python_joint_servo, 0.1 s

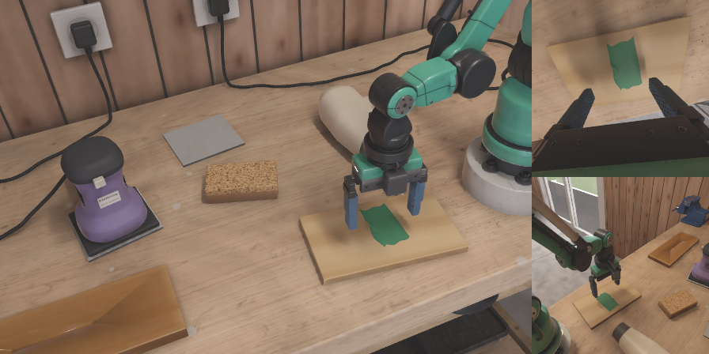R joints -5 7 146 0 90 -77, 236 20 57, 0 0 -100, -99 14 0, 76. Camera 534 471 582, -23 -72 -65, -93 36 -8
arm.servo_j([-0.086, 0.127, 2.552, 0.000, 1.571, -1.345])
arm.gripper.move(0.076)

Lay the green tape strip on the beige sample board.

arm.servo_j([-0.086, 0.096, 2.514, 0.000, 1.571, -1.345])
